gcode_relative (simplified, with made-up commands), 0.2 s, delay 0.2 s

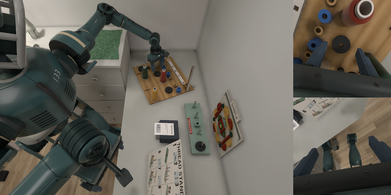R 399 -99 374, 0 0 -100, 0 -100 0, 110. L 272 596 69, 15 -9 -98, -50 -87 1, 62. Base. Camera 553 -143 858, -26 51 -82, 91 41 -4

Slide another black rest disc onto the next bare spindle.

T2 G91 G1 X-0.2 Y0.1 Z-0.8
